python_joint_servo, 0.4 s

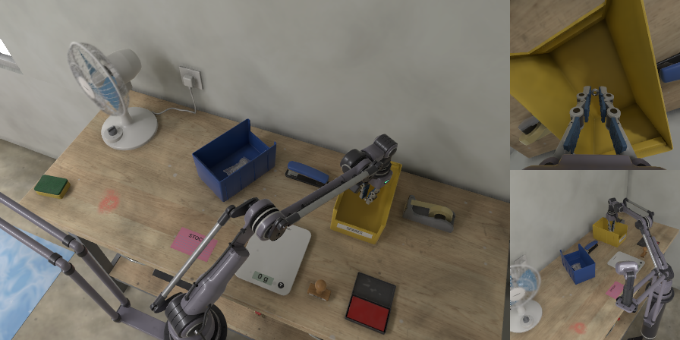R joints 30 50 97 0 90 -2, 539 -314 88, 0 0 -100, 47 88 0, 13. Camera -204 -298 1156, 53 26 -81, 39 -92 -3
arm.servo_j([0.528, 0.873, 1.695, 0.002, 1.573, -0.034])
arm.gripper.move(0.013)

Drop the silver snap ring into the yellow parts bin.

arm.servo_j([0.524, 0.901, 1.803, 0.004, 1.575, -0.030])
arm.gripper.move(0.000)
